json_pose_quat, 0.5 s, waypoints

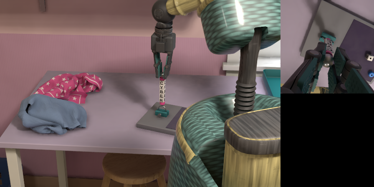R 737 -60 202, 0 1 -100, -56 -83 -1, 15. Camera -774 502 870, 86 -27 -43, -30 -95 -1
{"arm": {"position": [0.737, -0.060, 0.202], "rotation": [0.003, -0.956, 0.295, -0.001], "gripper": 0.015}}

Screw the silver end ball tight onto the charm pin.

{"arm": {"position": [0.737, -0.061, 0.201], "rotation": [0.002, -0.683, 0.731, -0.002], "gripper": 0.010}}
